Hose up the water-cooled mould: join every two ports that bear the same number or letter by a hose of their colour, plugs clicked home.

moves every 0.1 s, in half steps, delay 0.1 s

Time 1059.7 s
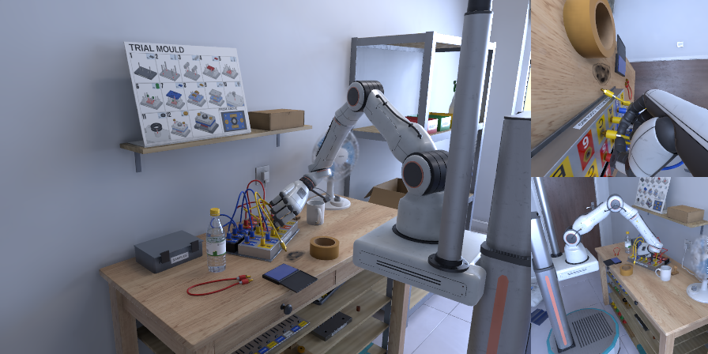C515 R506643618426567509488500401000t524558653i527581655m509562599r486557589l470556580e582518585

Rm500500496r500501496l500501497
Ri506473483m500500496r500501496l500501497
Rm500500496r500501496l500501497
Rm500500496r500501496l500501497
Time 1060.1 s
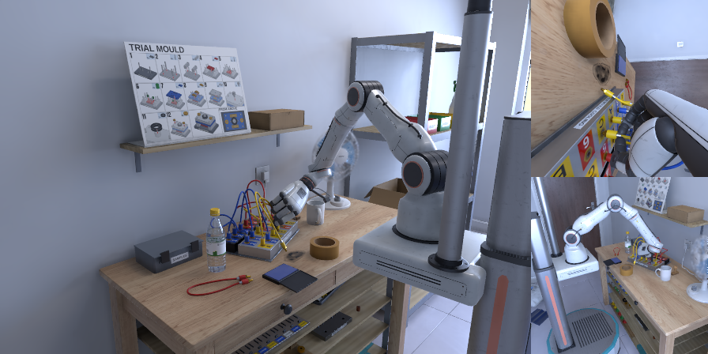C515 R506644618426567509488500401000t524558653i526580655m509562594r486558584l470558576e582518585

Rm500501496l500501497
Rr499502498l500501498
hold
hold
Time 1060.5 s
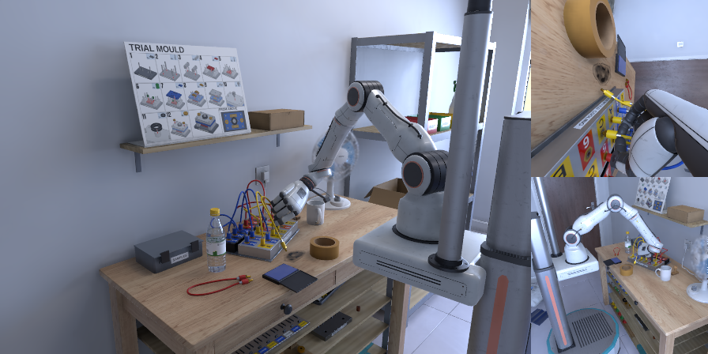C515 R506644618426567509488500401000t524558653i526580655m509563590r486559581l469559573e582518585

Rm500501499r500502498
R503504501
R504506503
R506510503
R510518506
